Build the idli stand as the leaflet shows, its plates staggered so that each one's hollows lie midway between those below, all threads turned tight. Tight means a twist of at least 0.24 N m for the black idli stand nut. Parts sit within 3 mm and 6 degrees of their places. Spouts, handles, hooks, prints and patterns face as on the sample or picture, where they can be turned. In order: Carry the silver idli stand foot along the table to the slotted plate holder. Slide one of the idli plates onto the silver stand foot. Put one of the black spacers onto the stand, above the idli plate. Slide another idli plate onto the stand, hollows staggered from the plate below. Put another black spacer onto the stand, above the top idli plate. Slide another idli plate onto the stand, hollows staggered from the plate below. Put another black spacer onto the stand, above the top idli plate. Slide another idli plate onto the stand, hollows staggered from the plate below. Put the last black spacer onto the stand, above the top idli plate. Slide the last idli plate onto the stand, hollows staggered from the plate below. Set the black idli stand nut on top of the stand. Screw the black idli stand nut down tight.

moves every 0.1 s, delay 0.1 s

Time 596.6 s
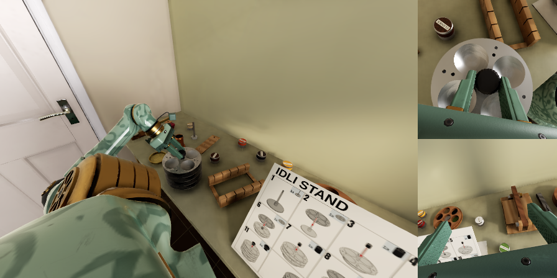C534 R613522212563549560569500428110e562514112 L471596361561579498496500400033e404584307 E559534

hold
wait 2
L500500499500500501500
L500500500500500503500
L500500500500500507500
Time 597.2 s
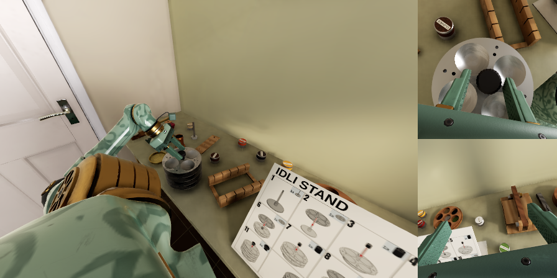C534 R613522212563549560569500428110e562514112 L471596361560580498496500400047e404584307 E559534

L499500500500500511500
L499500500501500514500
L499500500501500516500
L499500500500500517500
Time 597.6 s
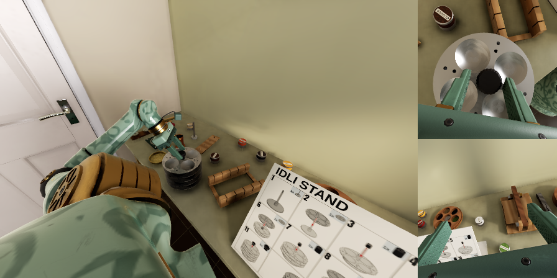C534 R613522212563549560569500428110e562514112 L471596361547588498496500400047e402577312 E559534

L499500500500500517500
L499500500501500516500
L499500500501500516500
L499500500500500516500
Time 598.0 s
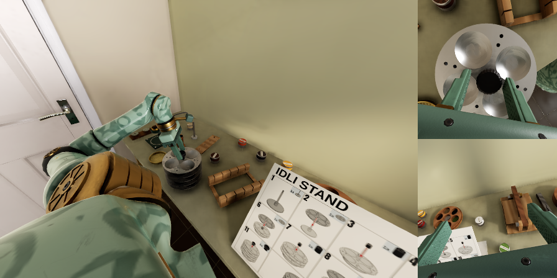C534 R613522212563549560569500428110e562514112 L470597361523597499496500400047e403566321 E559534

L499500500500500514500
L499499500500500510500
L500499500500498506500
L500499500500482503500
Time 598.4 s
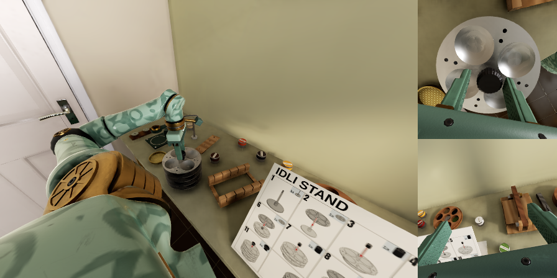C534 R613522212563549560569500428110e562514112 L470597361502600499496500400047e406558328 E559534

L499500500500462501500
L499500500500452500500
L499500500500449500500
L500500500501449500500
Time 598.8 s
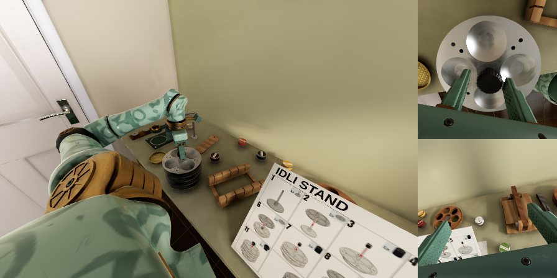C534 R613522212563549560569500428110e562514112 L470597361499600500543500410047e408559330 E559534

L500499500501449499500e503507500
L500499499500449499500e501501500
L500500499500449500500e499499500
L500500500500449500500e499499500
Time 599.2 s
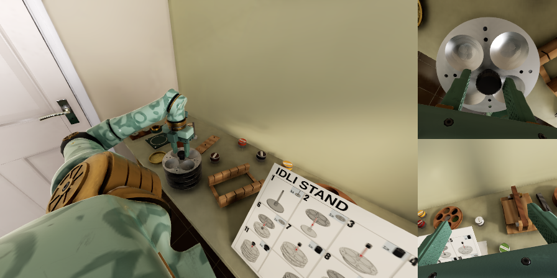C534 R613522212563549560569500428110e562514112 L470597361500600500591500458047e408562330 E559534

L500500500500449500500e500501500
L500499500500449500500e500502500
L499500500500449499500e501500500
L500500500500449499500e499501499
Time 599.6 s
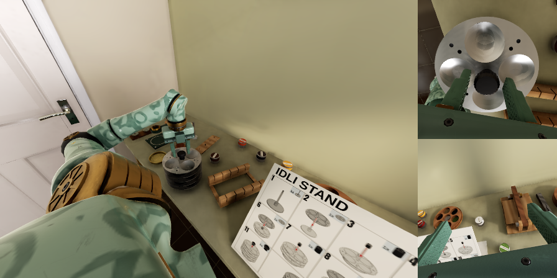C534 R613522212563549560569500428110e562514112 L470597361499600500590501543047e409562330 E559534

L500500500500449500500e500501500
L500499500500449500500e499499500
L500499500500449500500e500497501
L500500500500449500500e500501500
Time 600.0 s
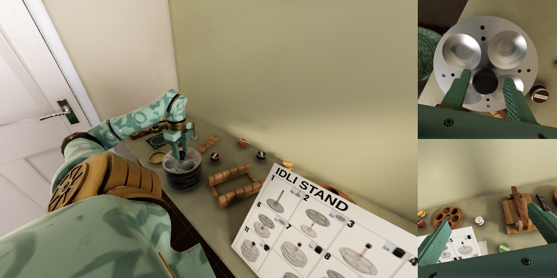C534 R613522212563549560569500428110e562514112 L470597361500600500534500594047e408562330 E559534

L500500500500449500500e500501500
L499500499500449500500e500500500
L500499499500450499500
L500499500500462499500
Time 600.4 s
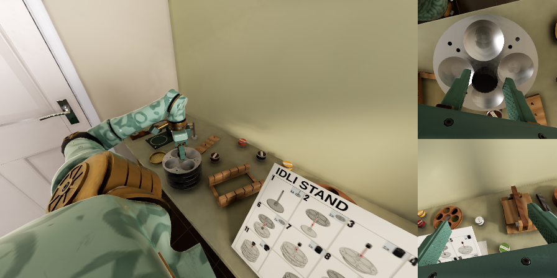C534 R613522212563549560569500428110e562514112 L470597361499600500457500590047e409562330 E559534

L500500500500478500460
L499500500500490500460
L500500500500496500460
hold
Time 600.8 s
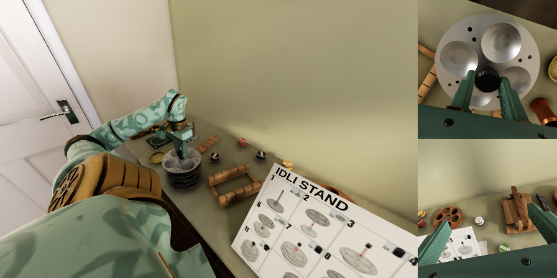C534 R613522212563549560569500428110e562514112 L470596361500600500426500567033e409565330 E559534

hold
hold
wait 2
L499500500500509500500
L499502500500529500500
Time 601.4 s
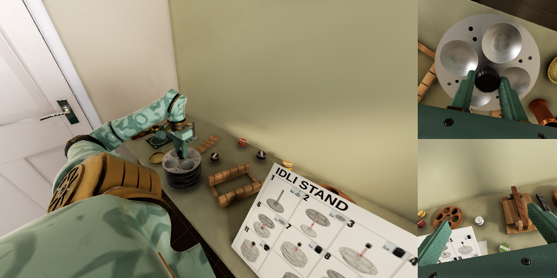C534 R613522212563549560569500428110e562514112 L470597361500600500425500566033e409565330 E559534

L499504500501545501500
L499505501500551501500
L499505501499552501500
L499505501500553501500
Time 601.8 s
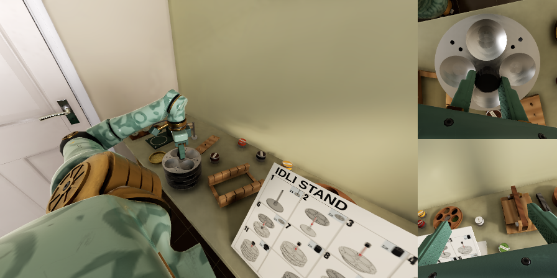C534 R613522212563549560569500428110e562514112 L470597361500600500474500597033e408561330 E559534

L499505502500553501500
L499504502500553501500
L499505502500552501500
L499505502500552501500
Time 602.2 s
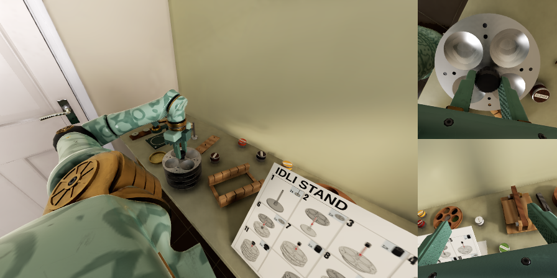C534 R613522212563549560569500428110e562514112 L470597361500600500551500586033e407557330 E559534

L499505502500553501500
L499505503501553501500
L499505503501552501500
L500505503501552501500
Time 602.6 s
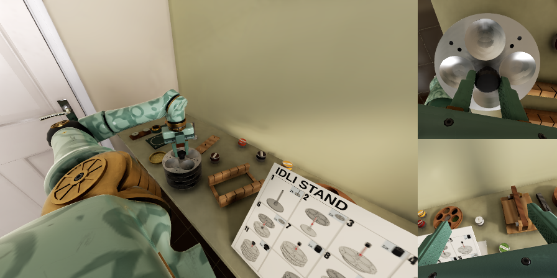C534 R613522212563549560569500428110e562514112 L470597361500600499594500533033e406553330 E559534

L500505503501553501500
L500505503501553501500
L501505503501552501500
L501504503501553501500
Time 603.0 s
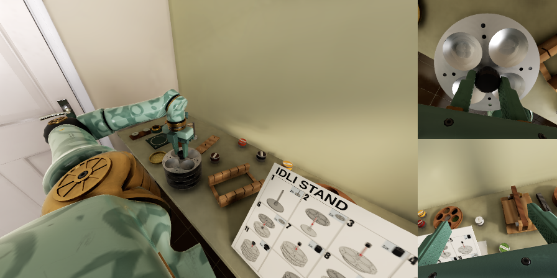C534 R613522212563549560569500428110e562514112 L469597361500600499585499447033e406551330 E559534

L501505503501553501500
L501505502501552500500
L501505501501553500500
L501504501501553500500
